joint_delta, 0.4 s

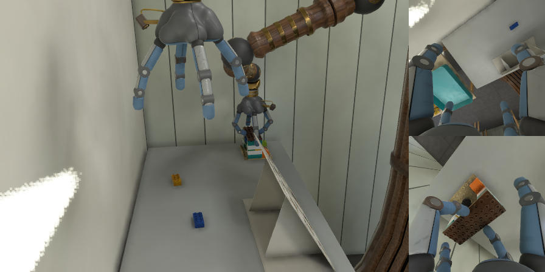R joints 6 71 118 109 118 72 69, 299 -661 103, -2 0 -100, 97 -23 -2, 51, tips 0 -36 167, 116 0 177, 0 35 166, -127 0 172. L joints 32 98 -83 82 97 -98 141, 773 152 551, 0 0 -100, 0 -100 0, 195, tips 0 110 179, 110 0 179, 0 -110 179, -110 0 179. Torso joints 485. Camera 964 912 769, -25 -90 -37, -96 28 -5

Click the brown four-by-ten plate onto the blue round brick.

R504493507487506493502485t500507496i500500500m500490495r497500498 L498500500498500500499500
